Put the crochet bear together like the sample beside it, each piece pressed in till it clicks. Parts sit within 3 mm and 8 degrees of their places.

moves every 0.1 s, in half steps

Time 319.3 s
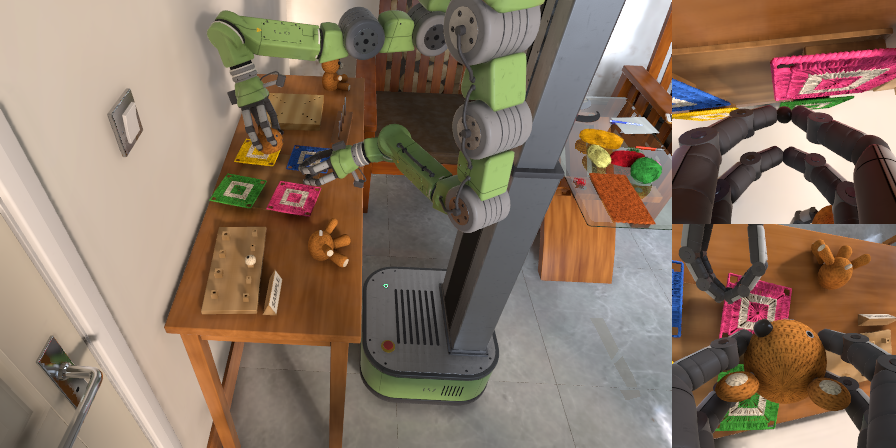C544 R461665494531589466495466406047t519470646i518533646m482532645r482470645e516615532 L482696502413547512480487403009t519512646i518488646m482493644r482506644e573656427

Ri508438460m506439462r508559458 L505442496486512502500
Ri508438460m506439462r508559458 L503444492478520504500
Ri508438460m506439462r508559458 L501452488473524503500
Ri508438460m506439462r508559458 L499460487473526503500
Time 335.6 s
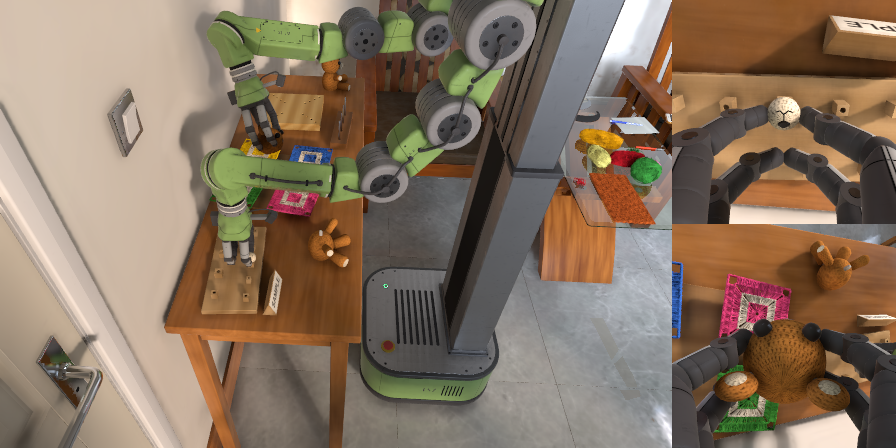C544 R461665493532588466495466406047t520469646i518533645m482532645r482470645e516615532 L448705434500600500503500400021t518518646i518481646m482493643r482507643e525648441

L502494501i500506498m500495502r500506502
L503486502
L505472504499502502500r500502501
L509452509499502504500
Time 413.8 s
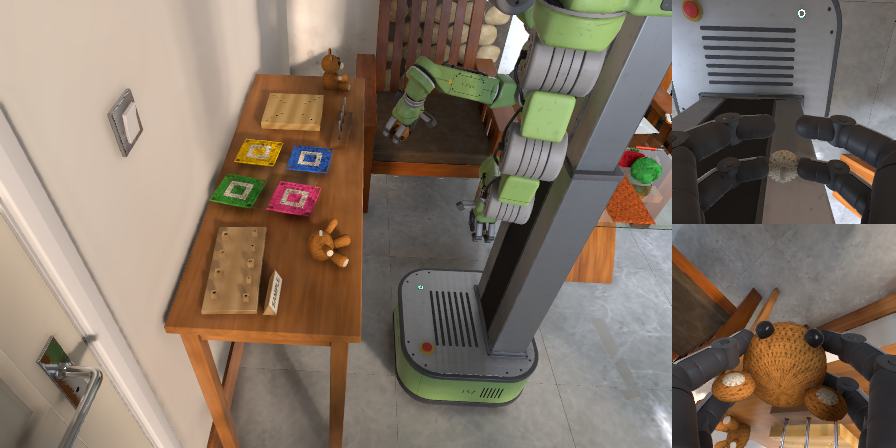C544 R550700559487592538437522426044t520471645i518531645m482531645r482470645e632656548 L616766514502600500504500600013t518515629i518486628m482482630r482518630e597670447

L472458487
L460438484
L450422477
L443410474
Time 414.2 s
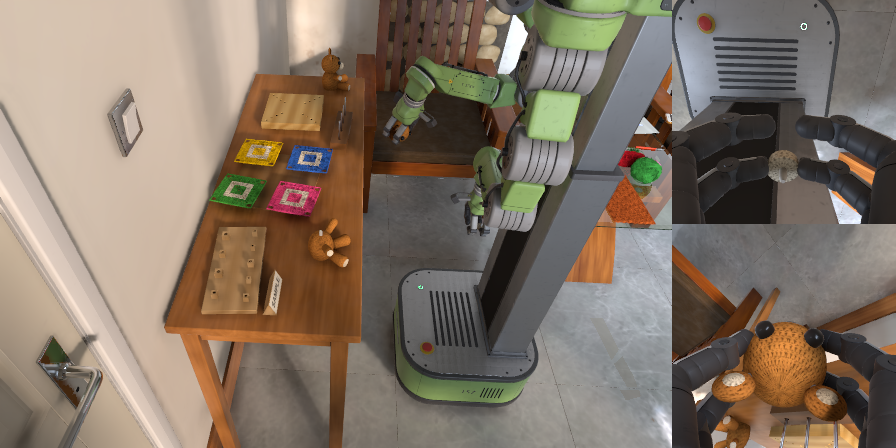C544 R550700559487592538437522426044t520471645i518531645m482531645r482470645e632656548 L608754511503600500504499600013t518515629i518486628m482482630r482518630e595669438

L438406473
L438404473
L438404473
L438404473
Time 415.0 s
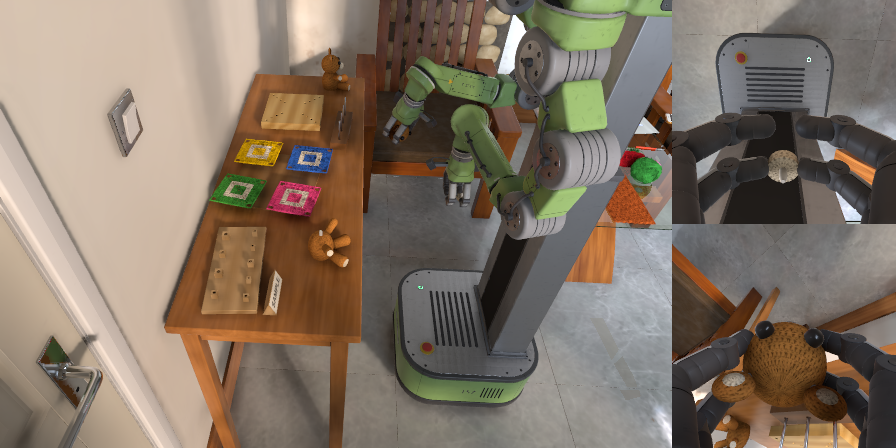C544 R550700559486591539437522426044t520471645i518531645m482531645r482470645e633656548 L583714500503600501504499600013t518515629i518486628m482482630r482518630e601659425

R486482492508494513500e503508520 L435406473
R480476490512490518500e503512527 L431410475
R471470486514488525500e503506537 L422418478e504476518
R466468483516486529500t499543479r500559458 L414426482
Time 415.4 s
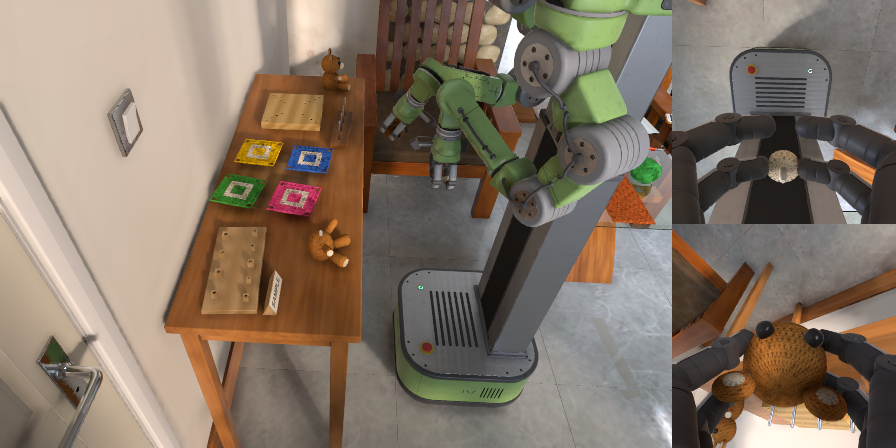C544 R545695557472585544439520423044t520471645i518531645m482531645r482470645e633657554 L569696495503600501504499600013t518515629i518486628m482482630r482518630e604652430

R460470481518486530500 L402436489
R456474478518484530500e491504523 L395446491e469448557
R451482475518484530500 L389462497
R448488473518484530500m500441456r500559457 L387474500
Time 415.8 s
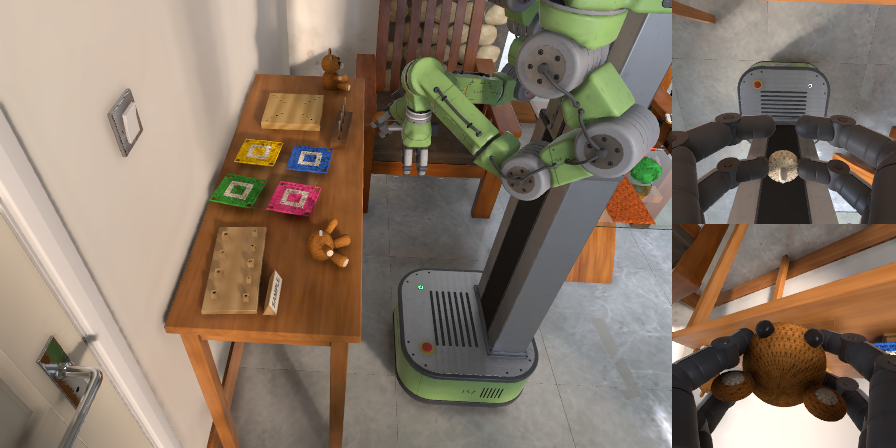C544 R535689553450571550443517419044t521471645i518531645m482531644r482469645e631658562 L548685493504600500504499600013t518515629i518486628m482482630r482518630e598644441

R442496471518484530500 L383486505
R436504469518484530500 L384492508
R430510467517484532500 L381494511
R429514466517484532500 L382492514
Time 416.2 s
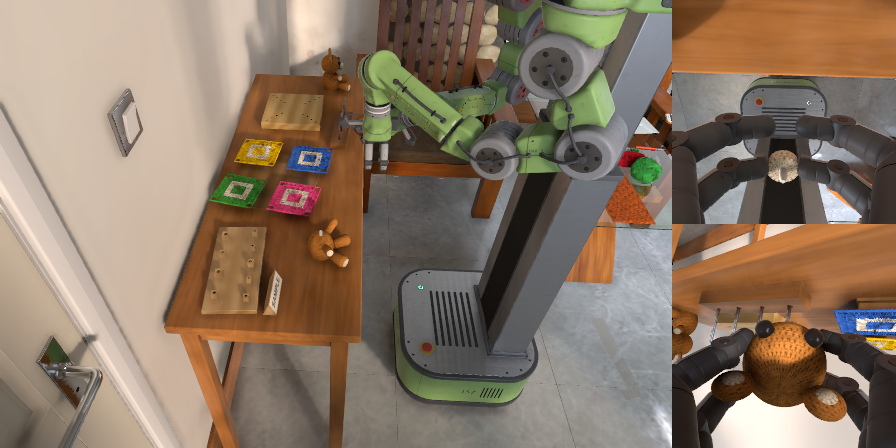C544 R521689547431551552449517416044t521471645i518531645m482531644r482470645e625662562 L524683495504600500504500600013t518515629i518486628m482482630r482518630e583640453

R428516463518484530500 L388484523499500504500
R430516464518484530500 L397472534
R436514469515486528500 L415454552
R447512474512488524500 L438440569
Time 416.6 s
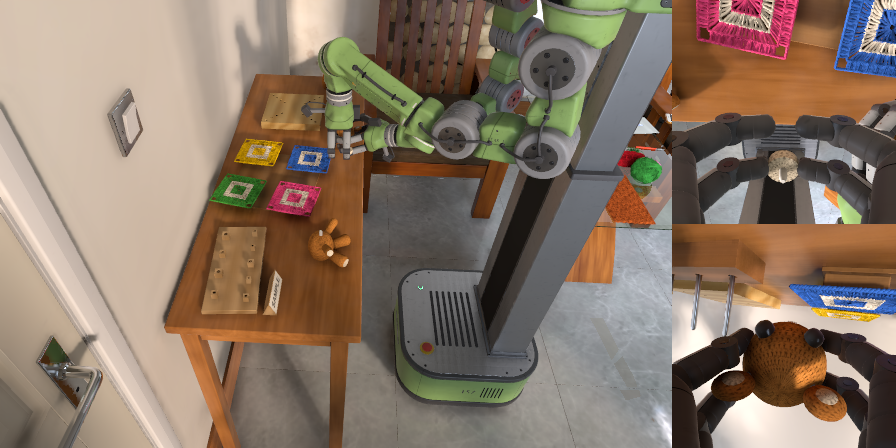C544 R506692540418529549454517413044t521471645i518531645m482531644r482470645e618666557 L503677502503600499504501600013t518515629i518486628m482482630r482518630e564634463

R464508482508490516500e488510486 L463430582e446438555
R480506490506494509500e491512489 L476430591e455436559
R492502497e496508495 L474446597
R498498499502498501500e500504497 L464468598
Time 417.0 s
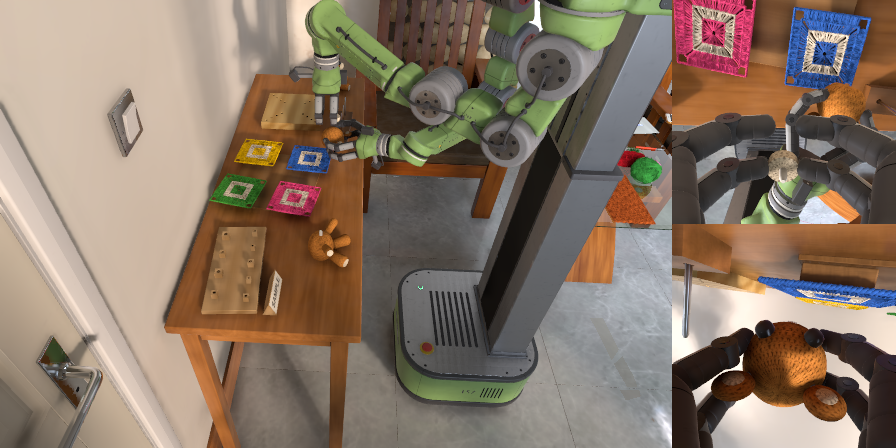C544 R500693537414520546457518412044t521471645i518531645m482531644r482470645e615669554 L495665520502600499504501600013t518515629i518486628m482482630r482518630e553622476

Re500498500 L456488589
L456504574
L467508553
L479506532
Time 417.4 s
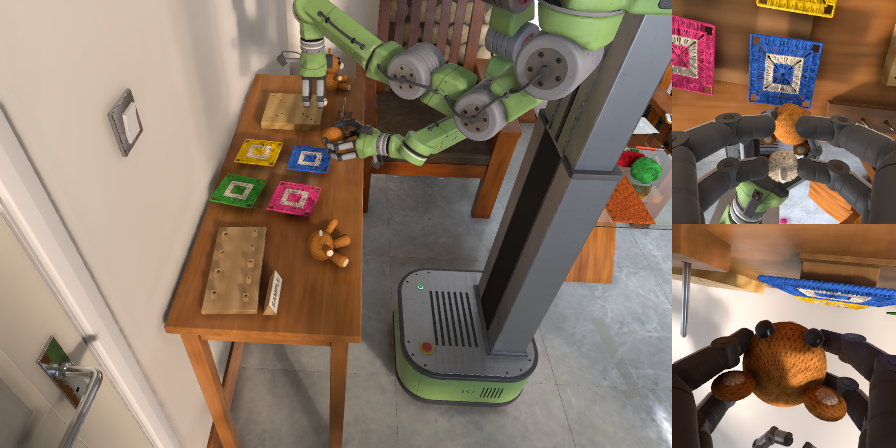C544 R500693538413520546457518411044t521471645i518531645m482531644r482470645e615668554 L487664536503600498504501600013t518515629i518486628m482482630r482518630e543616488

L493502513
L499500502
hold
hold
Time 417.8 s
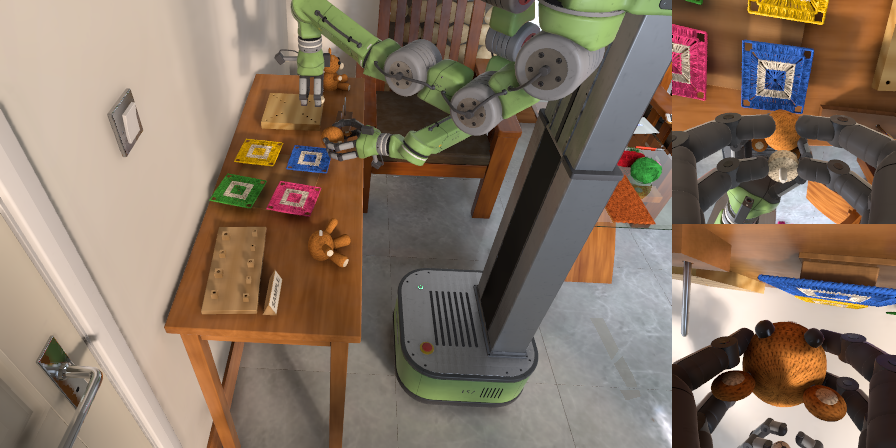C544 R500693538413520546457518411044t521471645i518531645m482531644r482470645e615668554 L486665538502600499504501600013t518515629i518486628m482482630r482518630e542615489

R501500498
hold
R502498497 L504498498
L505498496
R502498497
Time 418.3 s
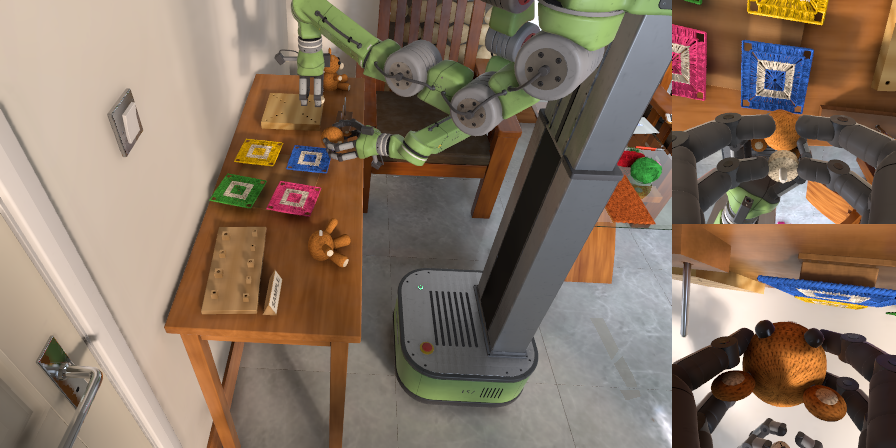C544 R500693537413520546457518411044t521471645i518531645m482531644r482470645e615668554 L486665538502600499504500600013t518515629i518486628m482482630r482518630e543616489

hold
hold
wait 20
Rt497542478i501441462m501441456r501559457 L502498497
L508502489
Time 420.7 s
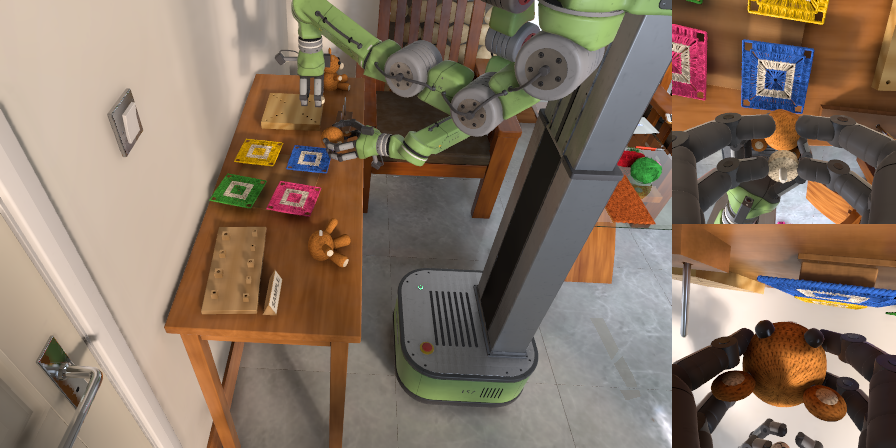C544 R500693537413520546457518411044t520471645i518531645m482531644r482470645e615668554 L486665538502600499504500600013t518515629i518486628m482482630r482518630e543616489

L514506478500496500500
R502498497 L523514458500490500500
L529520439500488500500
L539530422500484500500
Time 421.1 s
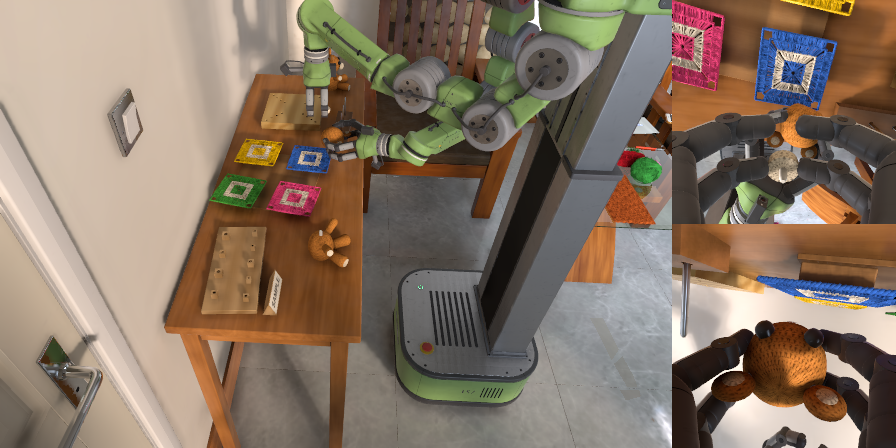C544 R500693537413520546457518411044t520471645i518531645m482531644r482470645e615668554 L490668529502600500497500600013t518515629i518486628m482482630r482518630e547622483

L545534409500480500500
L549538405499480502500
L548538406497480500500
L545544409498480499500
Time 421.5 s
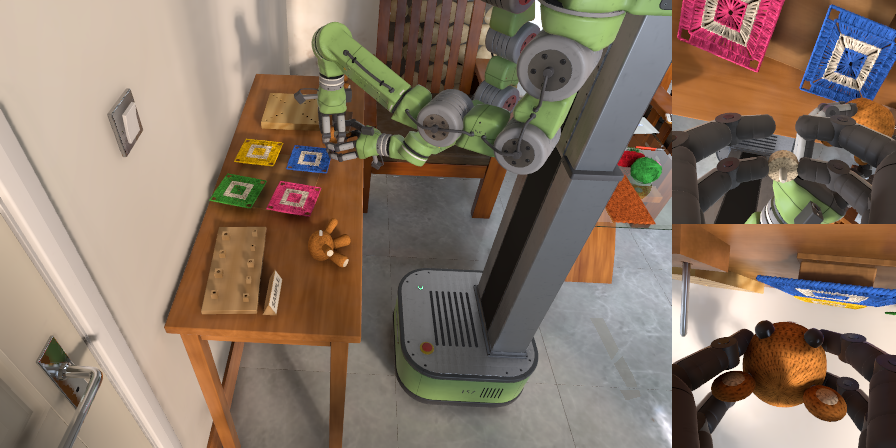C544 R500693537413520546457518411044t520471645i518531645m482531644r482470645e615668554 L500676510500600500483500598013t518515629i518486628m482482630r482518630e559633469

L542552417498482499500
L535566431498486499500
L526578450498488499500
L517586470
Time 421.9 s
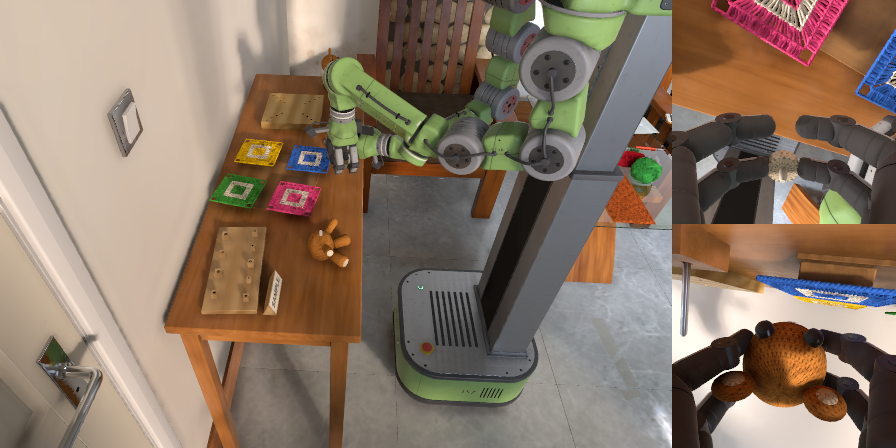C544 R500693537413520546457518411044t520471645i518531645m482531644r482470645e615668554 L506690497501600500473500596013t518515629i518486628m482482630r482518630e570643459

L509588484
L505590494
Rt498543478i501441462m501441456r501559457 L504586498
Ri501441462m501441457r501559458 L503566500
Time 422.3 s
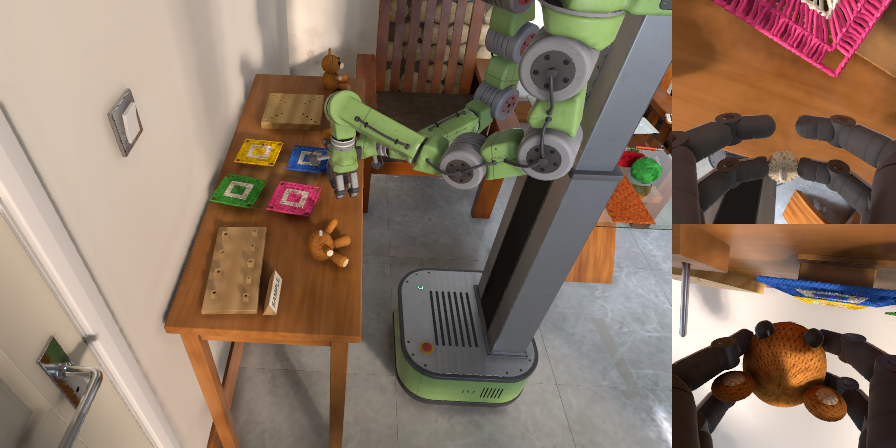C544 R500693537413520546457518411044t520471645i518531645m482531644r482470645e615668554 L507709496501600500473501596013t518515629i518486628m482482630r482518630e572652457

L501546498
L500528500
L502518501
L503510500
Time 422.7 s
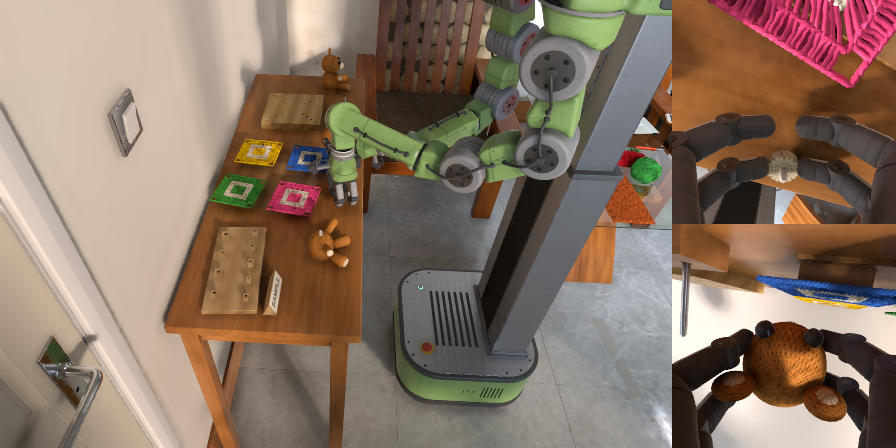C544 R500693537413520546457518411044t520471645i518531645m482531644r482470645e615668554 L507715496501600500473501596013t518515629i518486628m482482630r482518630e572654457

L503506500
L501502498
hold
L501500498500498500500
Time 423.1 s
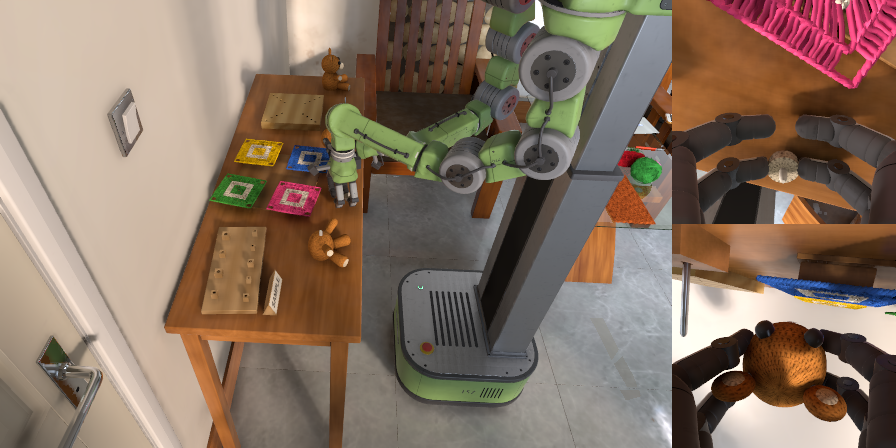C544 R500693537413520546457518411044t520471645i518531645m482531644r482470645e615668554 L506715496501600500473500596013t518515629i518486628m482482630r482518630e573655457

hold
hold
hold
Lt500501500m500504498r500496498
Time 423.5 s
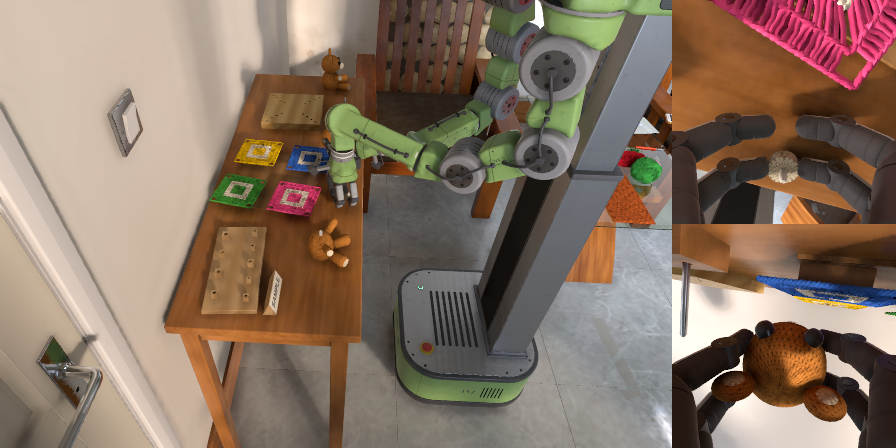C544 R500693537413520546457518411044t520471645i518531645m482531644r482470645e615668554 L506715496501600500472500596013t518515629i518486628m482482630r482518630e573655457

Lt500505501i500495501m500499499r500501499
Lt500511502i500488502m500492501r500508501
Lt500514503i500485502m500489501r500511501
Lt500510502m500490501r500510501
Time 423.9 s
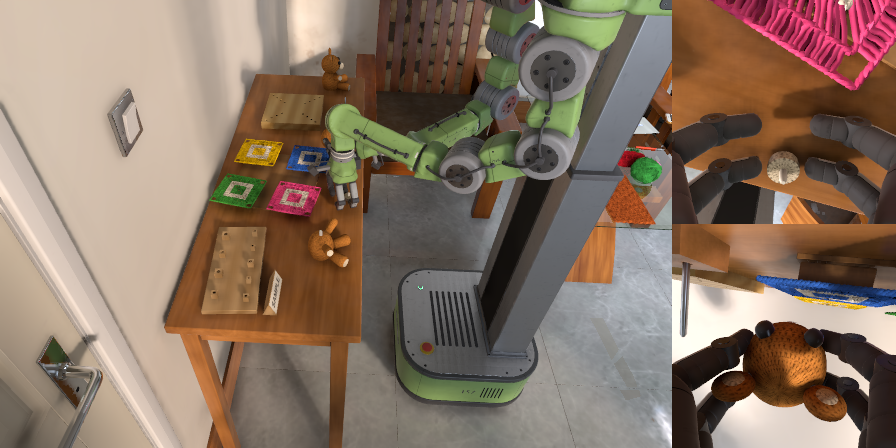C544 R500693537413520546457518411044t520471645i518531645m482531644r482470645e615668554 L506715496501600500472500596037t518527631i518474630m482474630r482526630e573655457

hold
Lt500501499
hold
hold
L503492500
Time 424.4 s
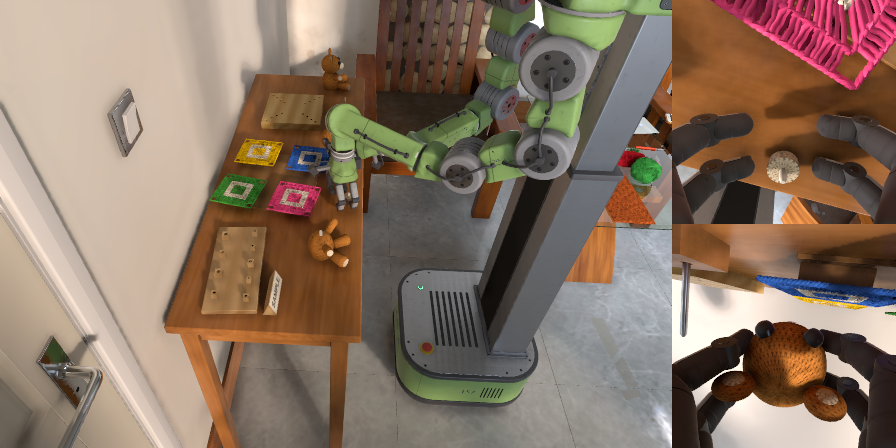C544 R500693537413520546457518411044t520471645i518531645m482531644r482470645e615668554 L506715496501600500472500596043t518530631i518471630m482470630r482530630e573655457

L503482500
L501466498
R502498497 L497452498
R505498489500502500500 L482442487504496491500
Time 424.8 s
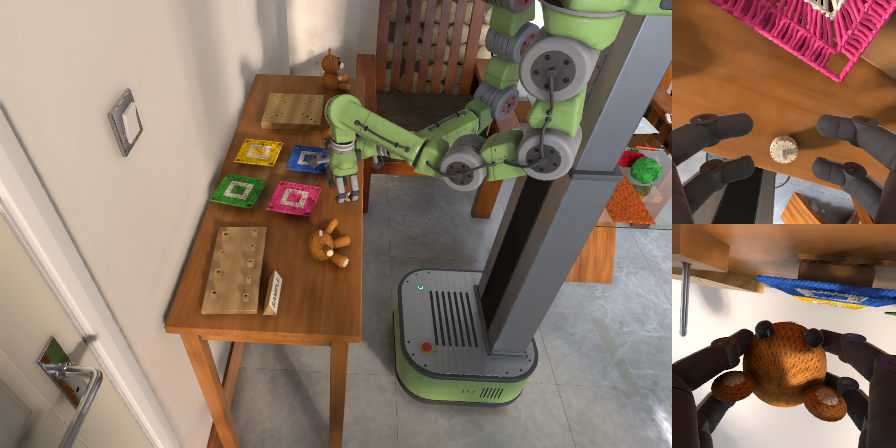C544 R500693537413520546457518411044t520471645i518531645m482531644r482470645e615668554 L506708495501600500472500596043t518530631i518471630m482470630r482530630e572653457

R509498477500504500500 L466440475507492480500
R513496455500506500500 L448450463510486473500
R519494432498508499500 L442466458511484468500
R524494412498510499500 L443474459512486469500
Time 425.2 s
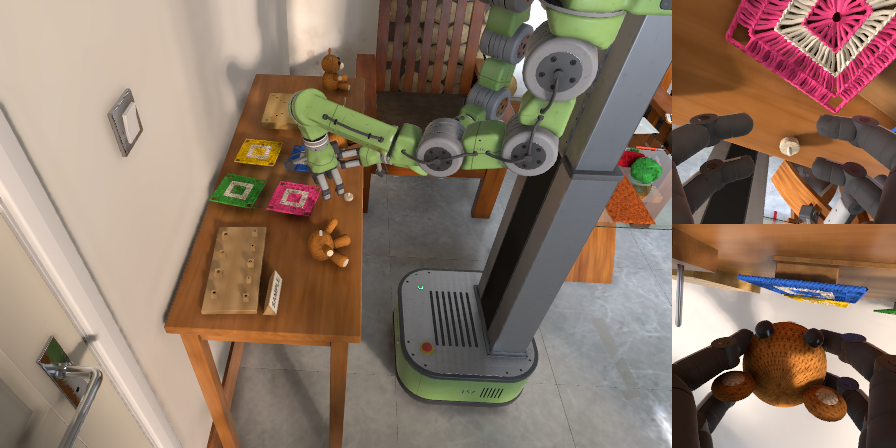C544 R503692527416521550453518413044t520471645i518531645m482531644r482470645e609670552 L496699488521597508463500593043t518530631i518471630m482470630r482530630e558644458

R528492399500510497500 L452478463509488474500
R531492392500512497500 L467482474507492483500
R533494393498512499500 L482488484504494491500
R530502403498510499500 L493494493
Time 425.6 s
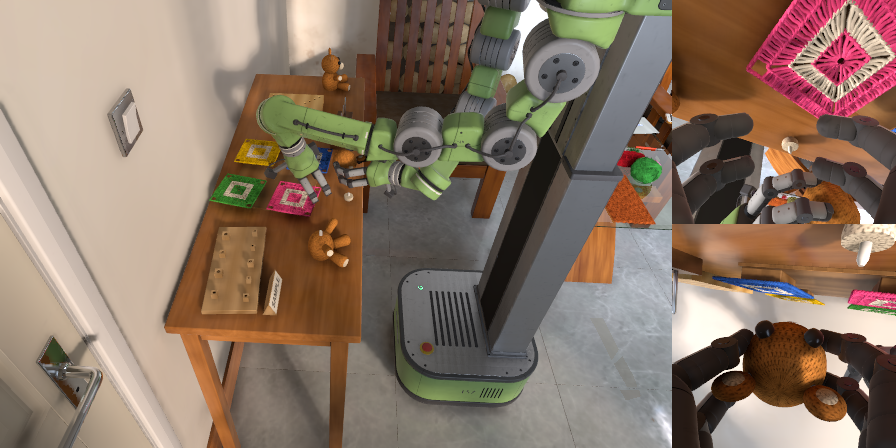C544 R509691505420521556447518417044t520471645i518531645m482531644r482470645e598670539 L489696484532594514457501591043t518530631i518471630m482470630r482530630e545636456

R524512422498508499500
R516524454500506497500 L503498500500500500500
R507530483
R501524498
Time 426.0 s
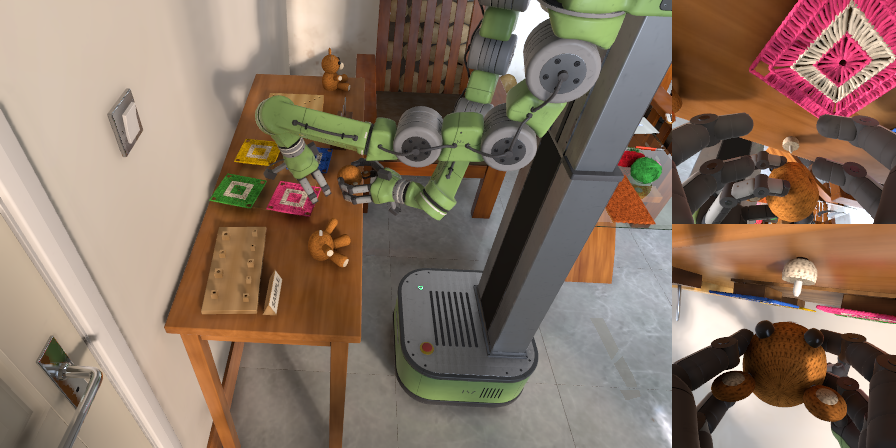C544 R512697497422522559444518419044t520471645i518531645m482531644r482470645e593669528 L489695483532594514457501590043t518530631i518471630m482470630r482530630e544636456

R502514501
R502508501
hold
hold
hold
